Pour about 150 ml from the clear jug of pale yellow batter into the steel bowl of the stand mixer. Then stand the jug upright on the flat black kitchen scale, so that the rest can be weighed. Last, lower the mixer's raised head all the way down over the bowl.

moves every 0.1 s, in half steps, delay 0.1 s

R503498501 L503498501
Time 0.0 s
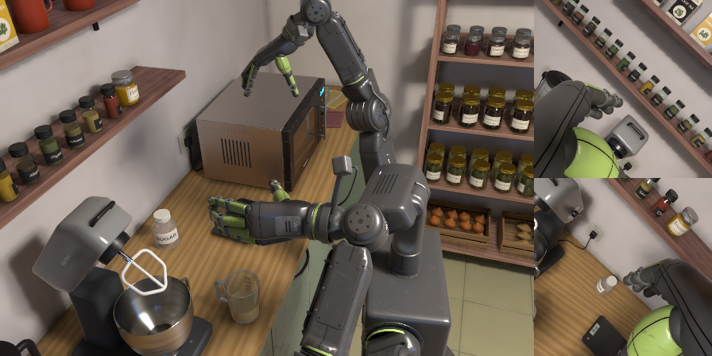C535 R491625518499600500402499519096t515488623i521606624m504606625r487607622l472604602e550643516 L479628419450516585587507550096t515512623i521394624m504394625r487393622l472396602e500672339

Rt500499499i500502499
Rt500492497i500509496m500505498r500503499
Rt499485492i500517490m500514492r500509495l499505497
Rt501480487i500522484m500516489r500515490l499511492
Rt501483487i500517487m500515488r500517488l498518484
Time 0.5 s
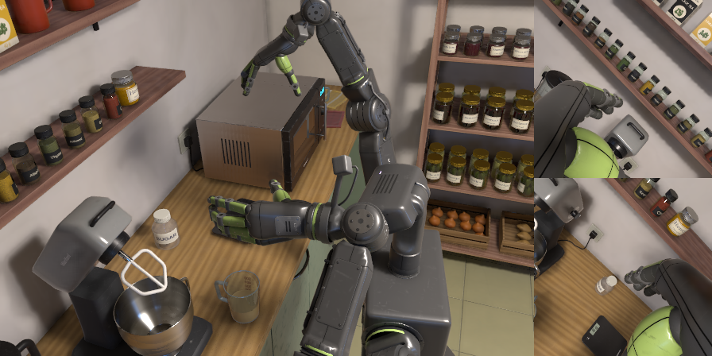C535 R491625518499600500402499519096t515474616i521620617m504618618r487615617l471609599e550643516 L479628419450516585587507550096t515512623i521394624m504394625r487393622l472396602e500672339

Rt499491492i500510491m500509492r500511491l499513487
Rt499495495i500504495m500508493r500508494
Rt500498497m500505496r500506495l499505494
Rl500502497
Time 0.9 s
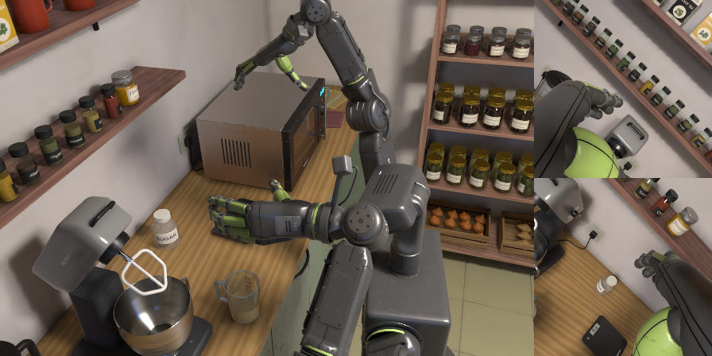C535 R491625518499600500402499519096t515465608i521629608m504629609r487628607l470622587e550643516 L479628419450516585587507550096t515512623i521394624m504394625r487393622l472396602e500672339

R500504500498500501500l500502498
R499514498496502501500
R497532497493504503500
R493550492490504506500e531528580
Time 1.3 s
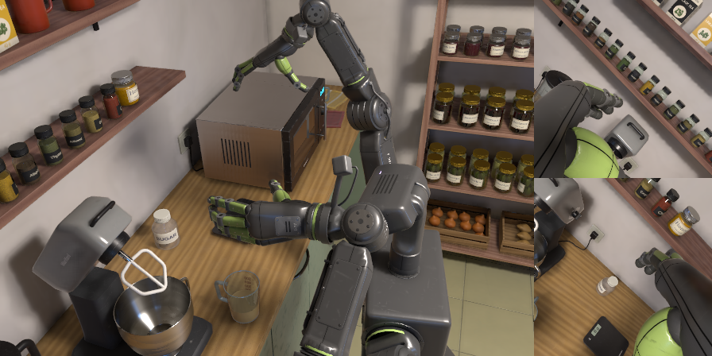C535 R490628517498600499402499520096t515463606i521629607m504630608r487631605l469625583e553644522 L479628418450516585587507550096t515512623i521394624m504394625r487393622l472396602e500672339

R489570489484506508500e528542594
R486588486479508508500e521554599
R483600483478508509500e506566600
R481602479478508510500e492576595
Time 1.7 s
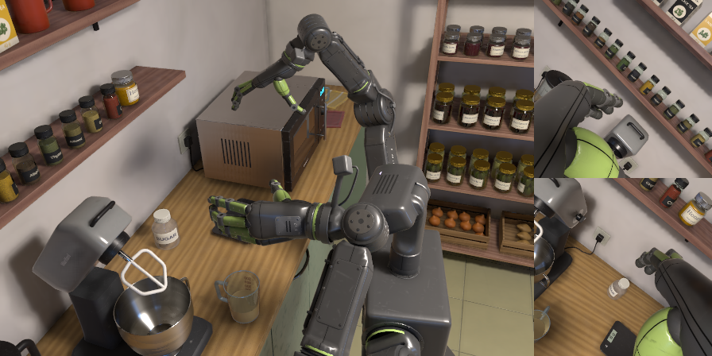C535 R487645513492599486403496525096t515463606i521629607m504630608r487631605l469625583e557656543 L479628419450516585587507550096t515512623i521394624m504394625r487393622l472396602e500672339

R480604480476508511500e483582584
R480604480476510509500e478586572
R480602482476510509500e488582563
R480602482475510512500e505574552
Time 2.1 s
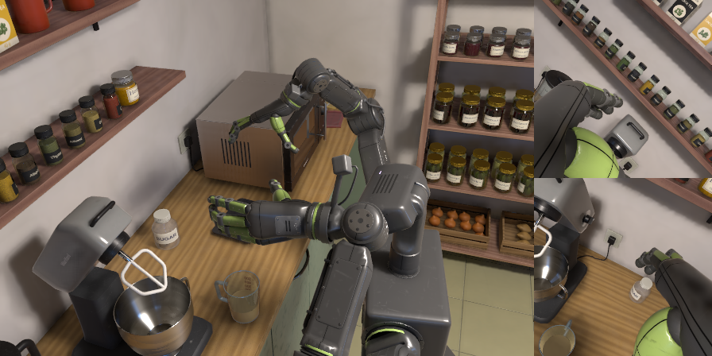C535 R482667509482594470406493533096t515463606i521629607m504630608r487631605l469625583e554673560 L479628419450516585587507550096t515512623i521394624m504394625r487393622l472396602e500672339

R481602484475510512500e516570543
R480604486475510512500e519570538
R480604488475510512500e519568533
R480606488474510510500e520566529
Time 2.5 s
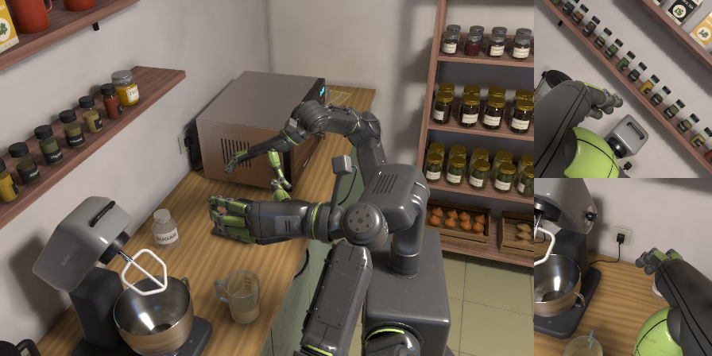C535 R476692504470583453410491542096t515463606i521629607m504630608r487631605l469625583e558689568 L479628419450516585587507550096t515512623i521394624m504394625r487393622l472396602e500672339

R479606491474510510500e520566524
R477606491473510513500e522564519
R479606495473512514500
R481608496473512513500
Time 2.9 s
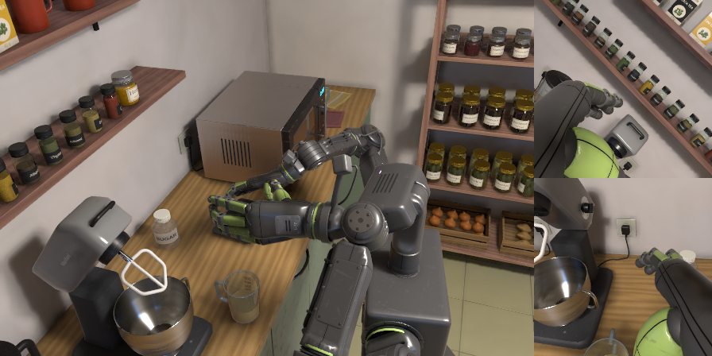C535 R471715502459569440414493550096t515463606i521629607m504630608r487631605l469625583e562703573 L479628419450516585587507550096t515512623i521394624m504394625r487393622l472396602e500672339

R482606498473512513500
R481602501473512514500
R484594502475510514500
R492588501477510513500
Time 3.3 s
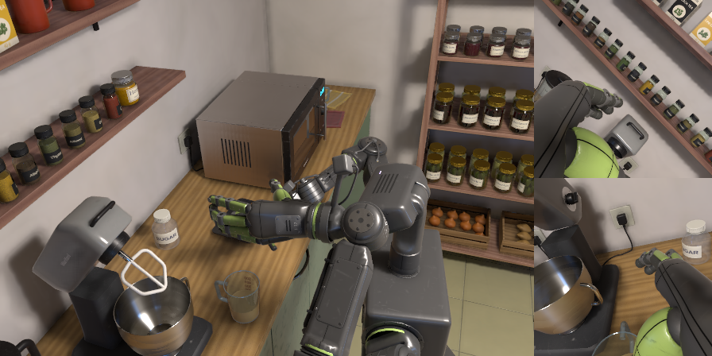C535 R467735501450553432418496557096t515463606i521629607m504630608r487631605l469625583e564713574 L479628419450516585587507550096t515512623i521394624m504394625r487393622l472396602e500672339

R499582498478510510500
R503570497480508510500
R503556497484506508500
R504538499490504506500
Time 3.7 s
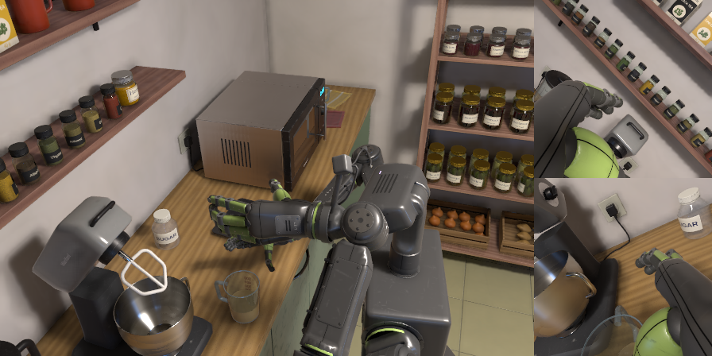C535 R467751501443539428421499562096t515463606i521629607m504630608r487631605l469625583e562719574 L479628419450516585587507550096t515512623i521394624m504394625r487393622l472396602e500672339

R502522499493504505500
R500508500
hold
hold
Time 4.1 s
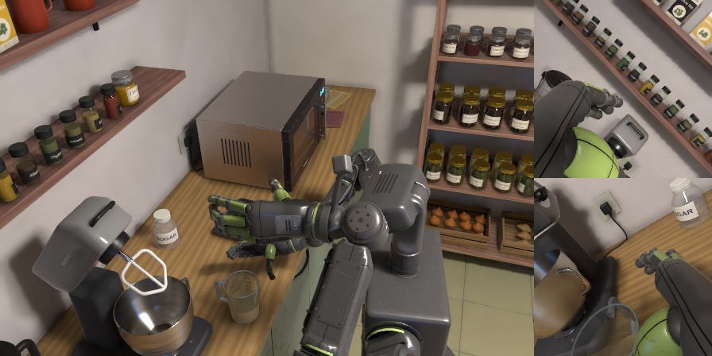C535 R467755501441534427423500563096t515463606i521629607m504630608r487631605l469625583e561721574 L479628419450516585587507550096t515512623i521394624m504394625r487393622l472396602e500672339

hold
R502498499
R501496497
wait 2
Rt500501501i500499501m500499501r500498501l500499502
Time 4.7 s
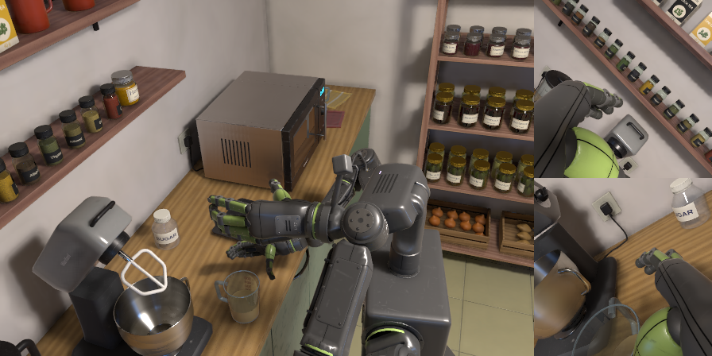C535 R467755501441534427423500563096t515463606i521629607m504630608r487631605l469625584e561721574 L479628419450516585587507550096t515512623i521394624m504394625r487393622l472396602e500672339

R502504495499502503500t500509508i500488510m500488510r500487510l502490511
R506510493497506503500t500512510r500488510
R507514491495508504500t500511509i500489509m500488509r500489509l502491509e503546497
R505514492496508506500t500508505m500495504e506556493
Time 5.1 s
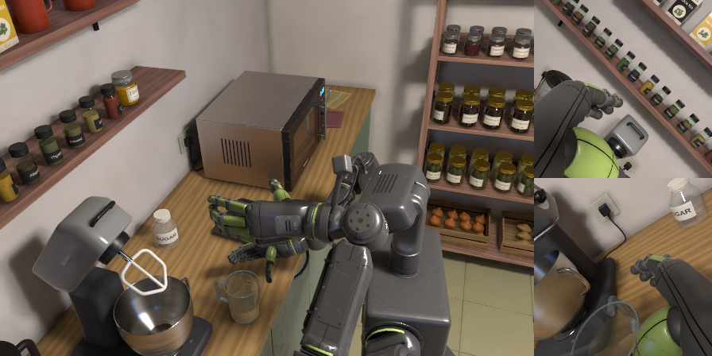C535 R467757500438532429425499566096t515474615i521618617m504619618r487619614l471615594e561726574 L479628419450516585587507550096t515512623i521394624m504394625r487393622l472396602e500672339

R505516492496510506500t500501501i500498501m500499500e504554494
R506516493495510504500t500506502i500493503m500497501e500548489
R506522487494512507500t500498498i500499500m500499500e499562485
R503536480491518510500t500500499i500501500e495596470
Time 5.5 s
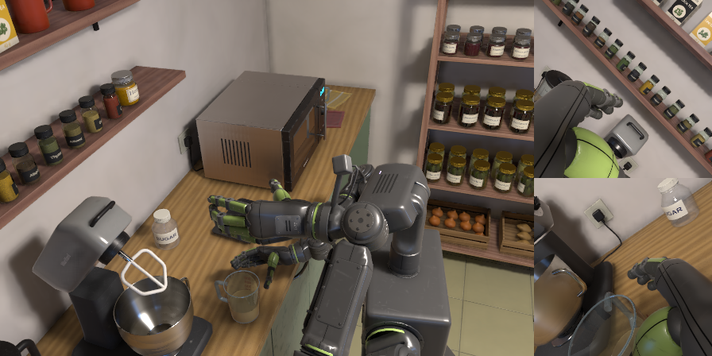C535 R468762498430525434431498572096t515478617i521613619m504615619r487617616l472613596e562738571 L479628419450516585587507550096t515512623i521394624m504394625r487393622l472396602e500672339

R500544477488524513500t500504502i500498501m500499501e495618455
R495544476488526513500t500498499i500501499m500501500e494616445
R488540475488526513500t503499500i500501499e495610438
R484532476490522512500t500498499m500501500e497594435
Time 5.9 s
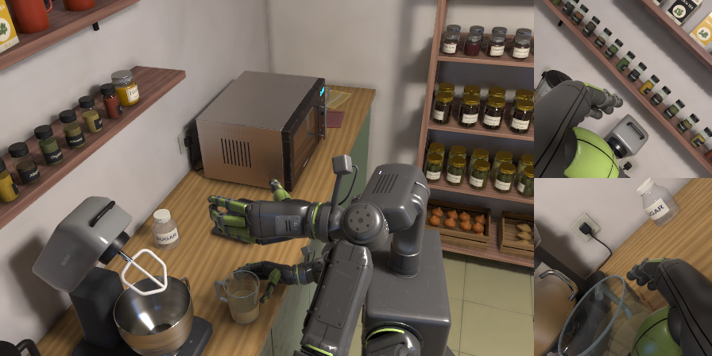C535 R465769494418513445444499583096t516478617i521614619m504616620r487617616l472613596e560763560 L479628419450516585587507550096t515512623i521394624m504394625r487393622l472396602e500672339

R484526480493516509500e499572442
R486516486495510504500e499548458
R490508491496506501500e500530472
R494504496
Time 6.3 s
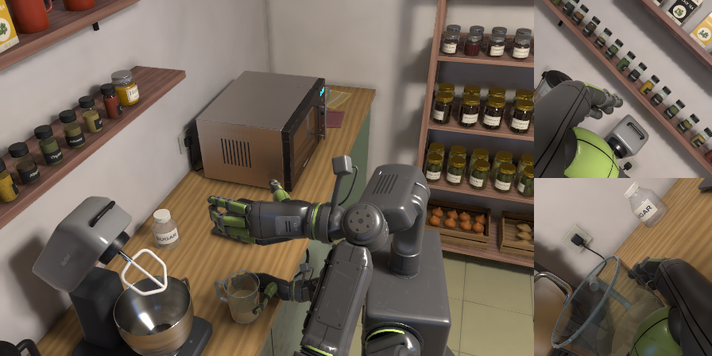C535 R462773491413507452452500587096t515478617i521615618m504616620r487617616l472613596e560774550 L479628419450516585587507550096t515512623i521394624m504394625r487393622l472396602e500672340

hold
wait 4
R503498501
hold
hold
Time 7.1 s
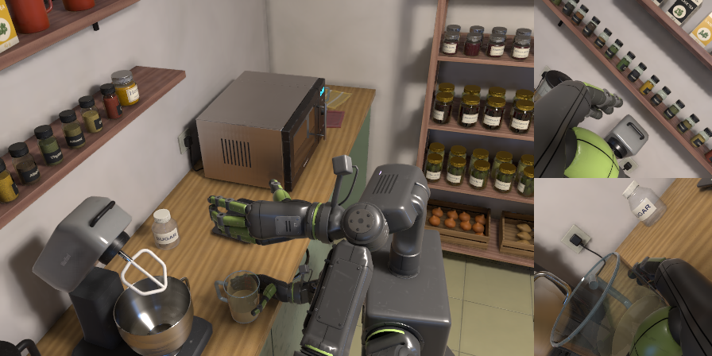C535 R462773491413507452452500588096t515478617i521615618m504616620r487617616l472613596e560775550 L479628419450516585587507550096t515512623i521394624m504394625r487393622l472396602e500672340

Rt500502501i500499501m500497502r500497502l500498502
Rt500511506i500490506m500487505r500487505l500489507
Rt500511506m500487505r500487505l500490507
Ri500488505m500488503r500489503l500491506
Rt500512502i500499500m500491501r500489501l500493504
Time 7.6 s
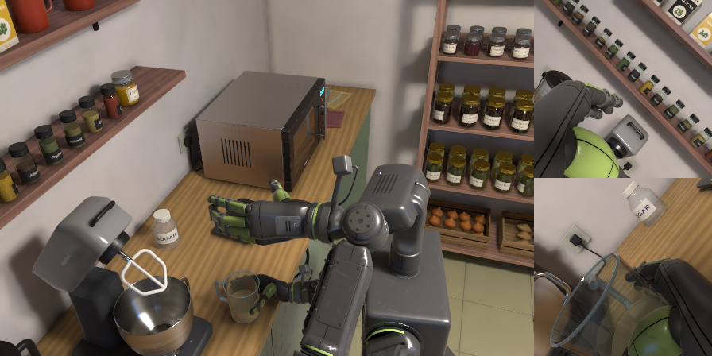C535 R462773491413507452452500588096t515487623i521607623m504604625r487605621l472604602e560775550 L479628419450516585587507550096t515512623i521394624m504394625r487393622l472396602e500672340

Rt500511501i500502499m500487500r500487500l500493504
Rt500498499i500495501m500499500r500494500
Rt500509503i500486504m500496501
Rt500525504i500480504m500494501r500496501
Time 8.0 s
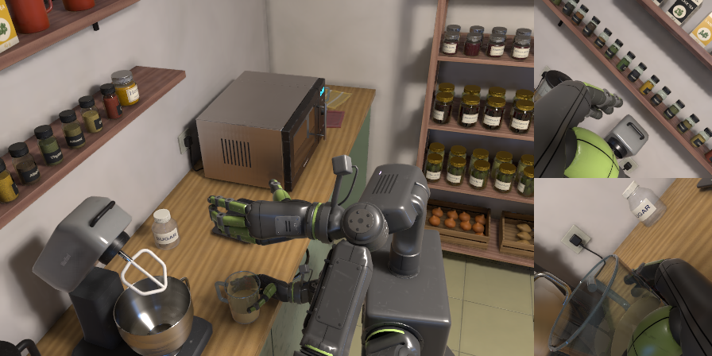C535 R461773491413507452452500588095t515490623i521603624m504598625r487596621l472596607e560775550 L479628419450516585587507550096t515512623i521394624m504394625r487393622l472396602e500672340

Rt501536503i499480502m500491500r500494501
Ri499482502l500499500
Rt500534503i500481502m500491500l500498501
Ri500481502
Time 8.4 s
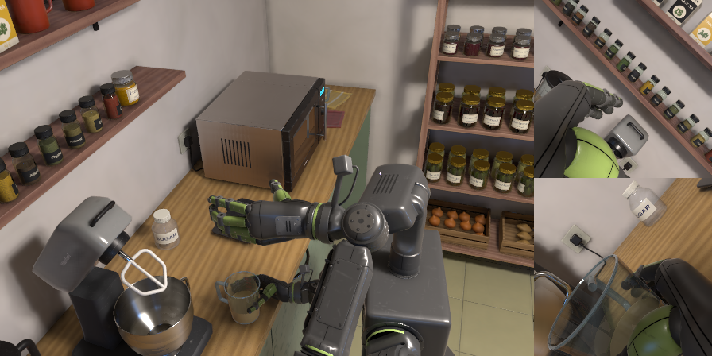C535 R462773491413507452452500588091t516492624i521599625m504597625r487596622l472594607e560775550 L479628419450516585587507550096t515512623i521394624m504394625r487393622l472396602e500672340

Rl500501500
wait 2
R501492502
R501482502e505502496
R497460503e506506493
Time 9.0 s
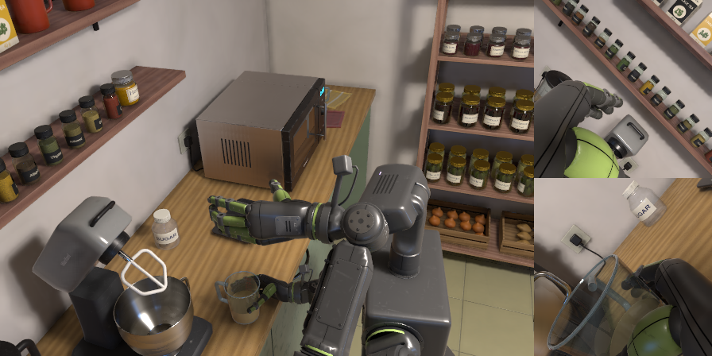C535 R461773491413508452452500588091t515492624i520599625m503597626r487596622l472595607e561775550 L479628419450516585587507550096t515512623i521394624m504394625r487393622l472396602e500672340

R491440504502498499500e501510491
R475428512506496498500e488508492
R454426524507494497500e466490507
R434430536511492496500t499534503m501491500r501494501l500499500e444464526
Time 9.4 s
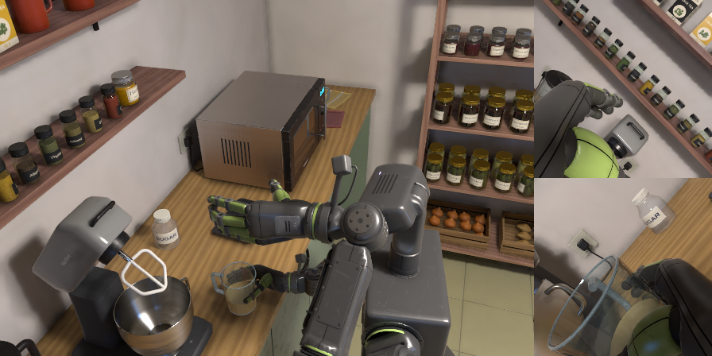C535 R456759494414510450449498586091t515492624i520599625m503597626r487596622l472595607e558775549 L479628419450516585587507550096t515512623i521394624m504394625r487393622l472396602e500672340

R422438543513492495500e434448536
R418442542517492494500e434440536
R418442542518492491500e435434531
R427440532524492489500e435434525
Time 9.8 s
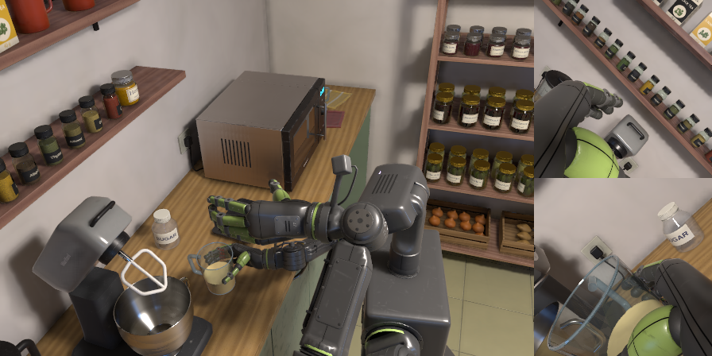C535 R440748501418519447445492583091t515491624i520598625m504597626r487596622l472594607e544763556 L479628419450516585587507550096t515512623i521394624m504394625r487393622l472396602e500672339

R438442522529494487500e434434517
R453450507533496485500
R471456496535496485500
R484466487535498485500
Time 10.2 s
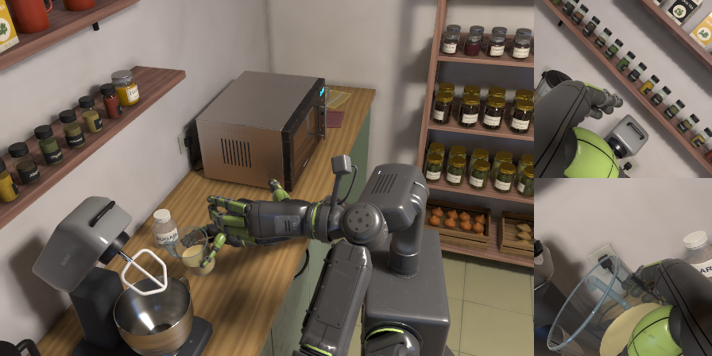C535 R428738506423539450440480578091t515491624i520598625m504597626r487596622l472594607e531751559 L479628419450516585587507550096t515512623i521394624m504394625r487393622l472396602e500672339

R492470484533500485500
R495474482527500487500
R497478486522500490500
R499484492517500494500
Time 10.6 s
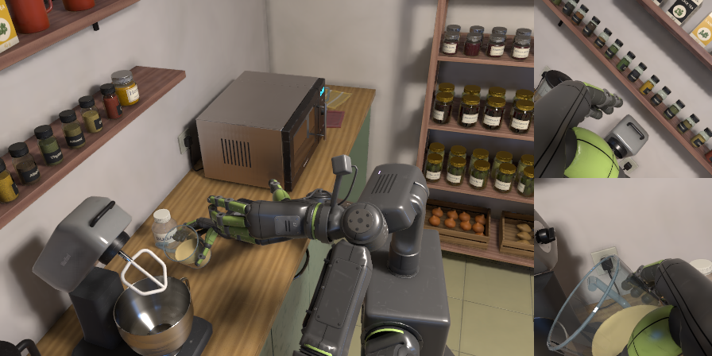C535 R425733503428558461437470571091t515491624i520598625m504597626r487596622l472594607e522744556 L479628419450516585587507550096t515512623i521394624m504394625r487393622l472396602e500672339

R500490496511500496500r501496500l500501500
R503492497
hold
hold
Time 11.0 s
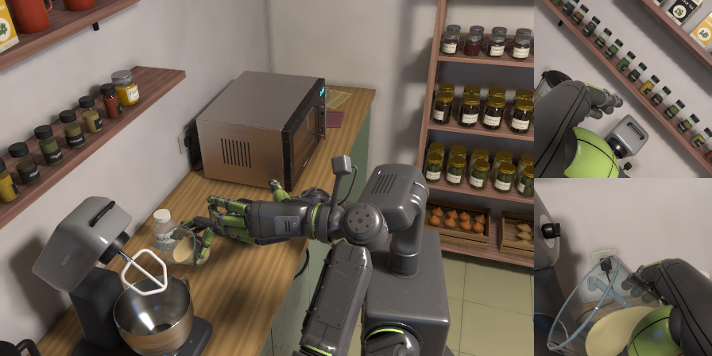C535 R425732502429561464437467570091t515492624i521598625m504597626r488596622l472595607e520743555 L479628419450516585587507550096t515512623i521394624m504394625r487393622l472396602e500672339

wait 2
R502496499502500499500
R499496498
R497496493506500498500
R495496487510500494500
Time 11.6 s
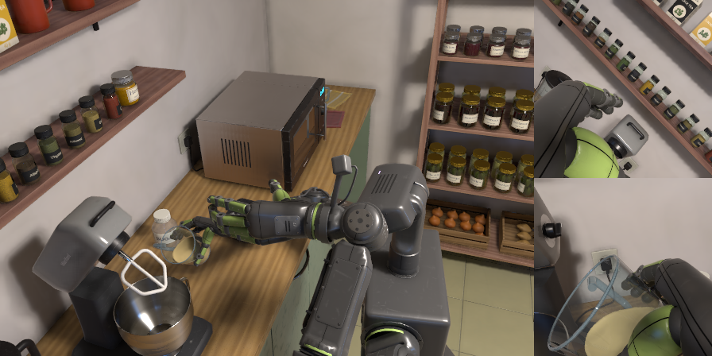C535 R424733501430562465436467569091t514492624i521598625m504597626r488596622l472595607e519742555 L479628419450516585587507550096t515512623i521394624m504394625r487393622l472396602e500672339

R492490479514500492500e471478485
R489482472518500491500
R488480464521500492500
R488480462521500492500
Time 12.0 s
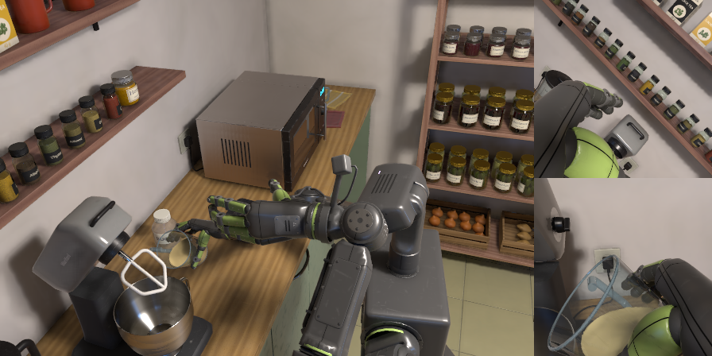C535 R422731496434570474434462565091t514492624i521598625m504597626r488596622l472595607e511737549 L479628419450516585587507550096t515512623i521394624m504394625r487393622l472396602e500672339

R490484469519500493500
R495488481517500494500
R499492492512500493500
R502492499510500494500
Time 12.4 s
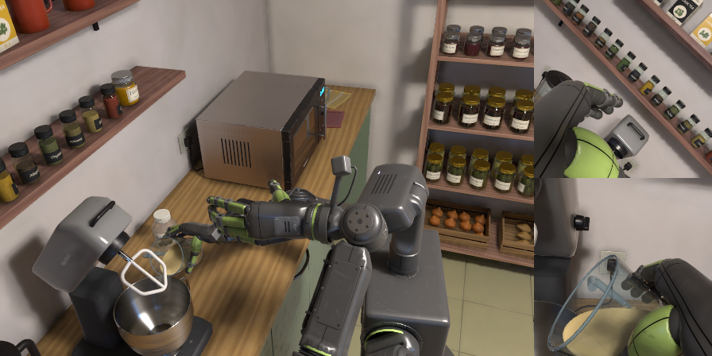C535 R420729492437576482432459561091t514492624i521598625m504597626r488596622l472595607e504733544 L479628418450516585587507550096t515512623i521394624m504394625r487393622l472396602e500672339

R503492501511500496500
R504492499511500496500
R504492499509500496500
R504494499509500496500t500533503i501482502r500494500l500499500
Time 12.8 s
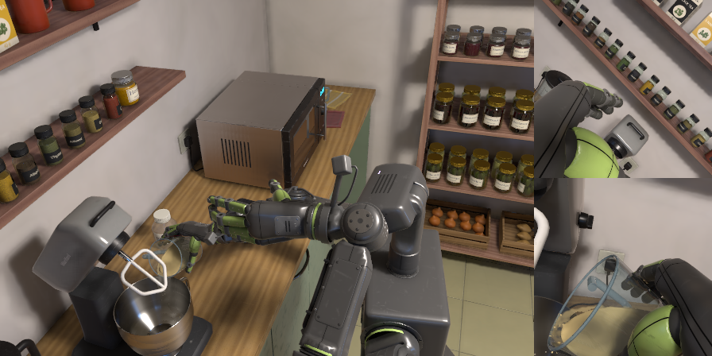C535 R420729492441580489431456558091t515492624i521598625m504597626r488596622l472595607e503731543 L479628419450516585587507550096t515512623i521394624m504394625r487393622l472396602e500672339

R504496499511498496500
R502498499511500496500
R503498501511500496500
R504496500509500496500
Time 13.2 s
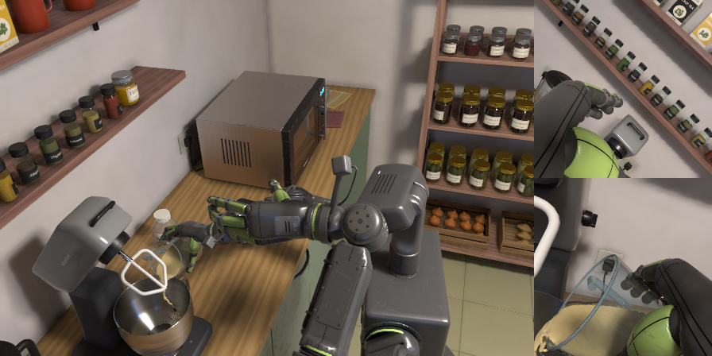C535 R420729492443582495429455554091t516491624i521598626m504597626r487596621l472594607e502729542 L479628419450516585587507550096t515512623i521394624m504394625r487393622l472396602e500672339

R504494499509500496500
R504496499511500496500
R503494501511500496500e494484496
R503494501511500496500
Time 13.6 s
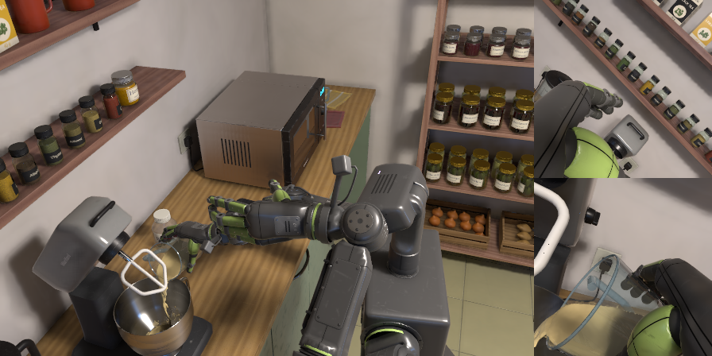C535 R420729492446584501428453551091t516491624i521598626m504597626r487596621l472594607e500727540 L479628419450516585587507550096t515512623i521394624m504394625r487393622l472396602e500672339

R504492500509500495500
R504494499507500495500
R503494501506500498500
R503496501t497533503r500494501l499501500
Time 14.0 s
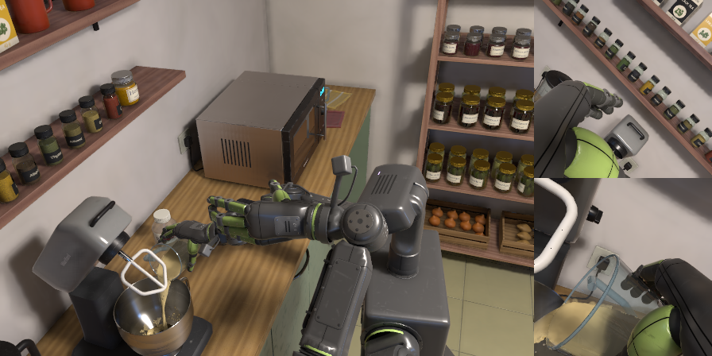C535 R420729492449585506426452548091t516491624i521598626m504597626r487596621l472594607e499725539 L479628419450516585587507550096t515512623i521394624m504394625r487393622l472396602e500672340

hold
hold
hold
hold
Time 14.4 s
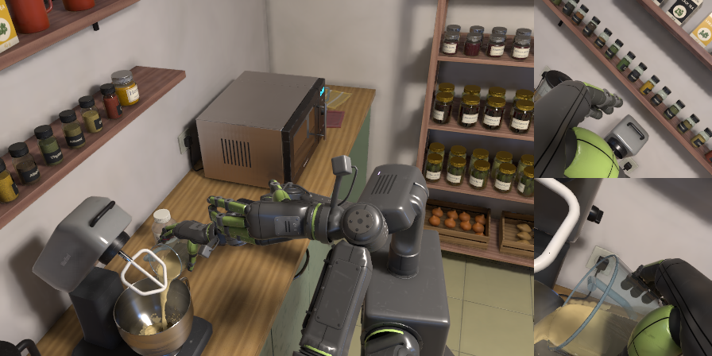C535 R420728492449585507426452548091t515492624i521598626m504597626r487596622l472595607e499725539 L479628419450516585587507550096t515512623i521394624m504394625r487393622l472396602e500672340

Rr501495500l500499500
hold
hold
hold
